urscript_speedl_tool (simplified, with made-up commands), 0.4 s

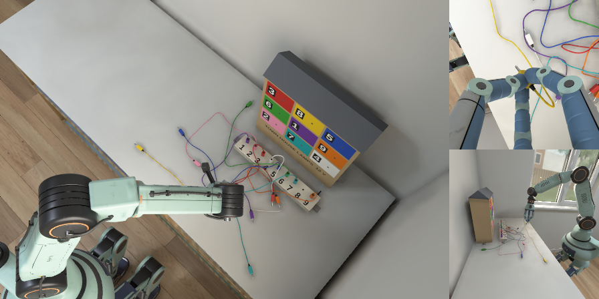R -16 1138 320, -13 94 30, 99 15 -2, 1, tips 0 -3 143, 11 3 146, -11 3 146. Base. Camera 1284, 1 92 38, 100 -1 0

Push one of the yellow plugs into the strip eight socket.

speedl(in_tool([-0.101, 0.212, -0.089, -0.48, -0.04, -0.73]), a=5)
rq_move(244)
set_thumb([0.000, 0.000, 0.000])
set_index([0.000, 0.000, 0.000])
set_middle([0.000, 0.000, 0.000])
set_base([0.000, 0.000, 0.000])
